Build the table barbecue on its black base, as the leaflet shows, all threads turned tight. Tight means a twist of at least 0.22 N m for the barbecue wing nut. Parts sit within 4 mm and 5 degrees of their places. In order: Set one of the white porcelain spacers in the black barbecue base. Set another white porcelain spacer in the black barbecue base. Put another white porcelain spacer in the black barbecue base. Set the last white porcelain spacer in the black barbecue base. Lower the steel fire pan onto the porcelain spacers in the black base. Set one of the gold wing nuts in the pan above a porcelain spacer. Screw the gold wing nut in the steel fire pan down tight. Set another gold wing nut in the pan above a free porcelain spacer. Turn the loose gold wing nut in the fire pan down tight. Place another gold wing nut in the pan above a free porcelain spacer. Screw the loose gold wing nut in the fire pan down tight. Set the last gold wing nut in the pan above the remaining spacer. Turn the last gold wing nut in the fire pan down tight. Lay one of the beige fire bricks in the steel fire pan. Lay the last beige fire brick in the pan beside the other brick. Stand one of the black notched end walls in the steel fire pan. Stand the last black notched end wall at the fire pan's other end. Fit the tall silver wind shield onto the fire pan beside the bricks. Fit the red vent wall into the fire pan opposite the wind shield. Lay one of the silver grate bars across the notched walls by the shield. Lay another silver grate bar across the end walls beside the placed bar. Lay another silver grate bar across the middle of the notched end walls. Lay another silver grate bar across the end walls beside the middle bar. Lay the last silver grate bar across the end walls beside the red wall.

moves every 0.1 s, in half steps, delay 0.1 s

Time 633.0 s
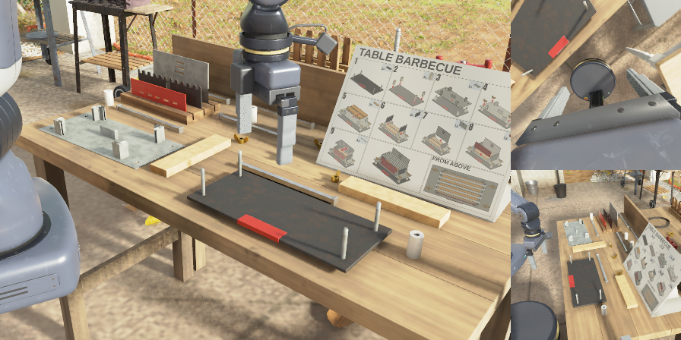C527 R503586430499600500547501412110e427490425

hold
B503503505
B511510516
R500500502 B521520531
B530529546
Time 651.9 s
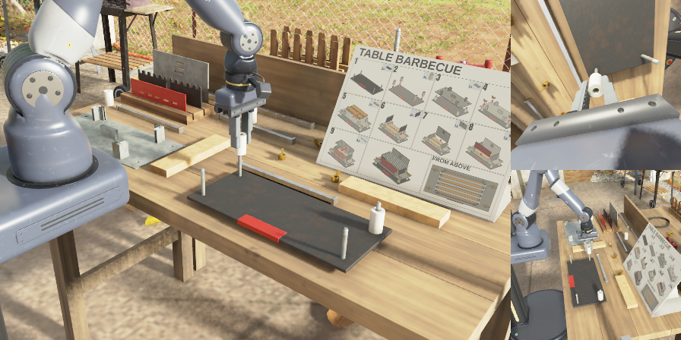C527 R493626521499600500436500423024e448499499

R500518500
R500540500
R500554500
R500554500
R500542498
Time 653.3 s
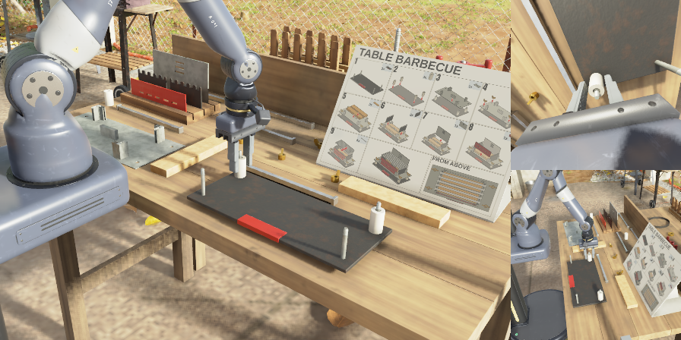C527 R493641521499600500436499423036e457507503

hold
hold
R500476498
R500450498
R498434500
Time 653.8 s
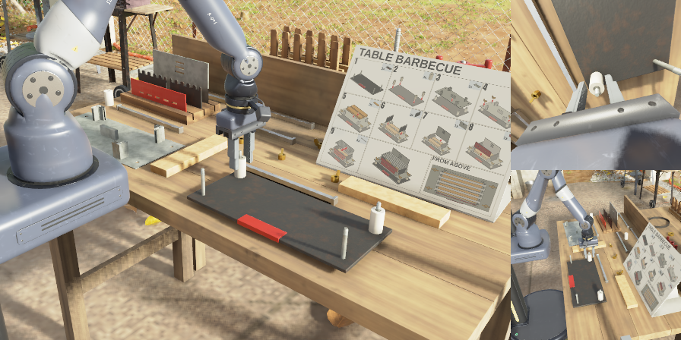C527 R493637521499600500436500423036e456505503

R499434506500500500509
R501446527
R502460551
R505474580
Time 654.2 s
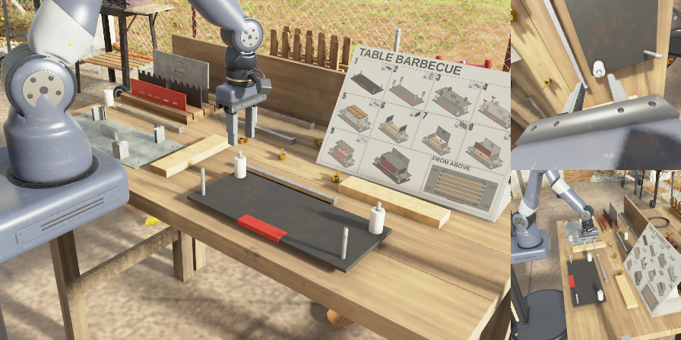C527 R493625524500600500436500424045e447499500

R509482602
R509488612
R508492616
R508498616
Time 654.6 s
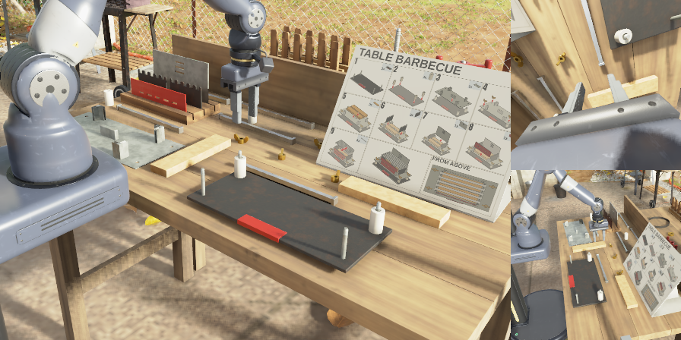C527 R494621548499600499436499423045e447502509

R508502616
R506504613
R506506613
R508510614
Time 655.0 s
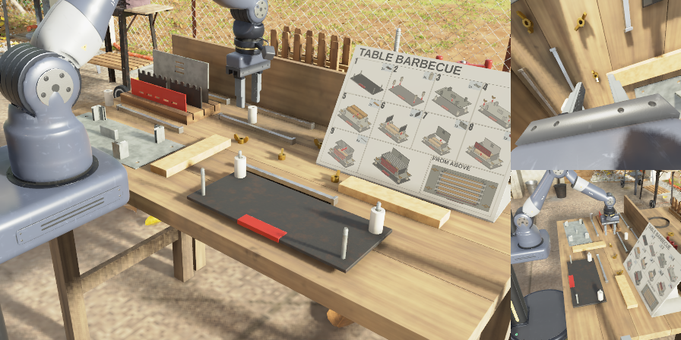C527 R496621574499600499436499423045e449510522

R508514614
R508518616
R507522609
R508528597
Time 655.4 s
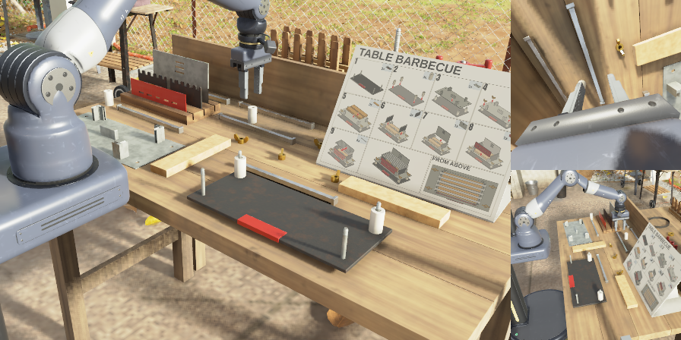C527 R497625599499600499436499423045e452525537

R507532579
R505532550
R502528523
R501514506
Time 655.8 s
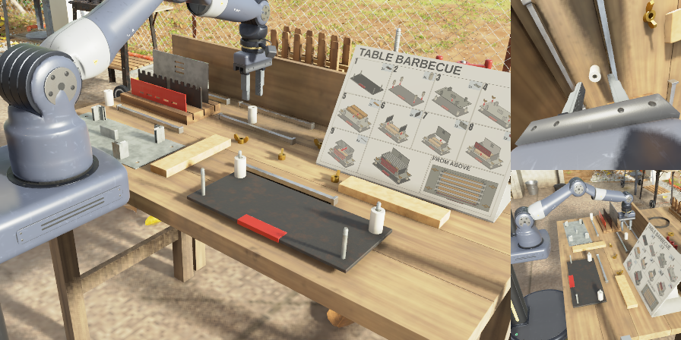C527 R498633614499600499436499423045e454543548

R500504500
hold
hold
hold
hold
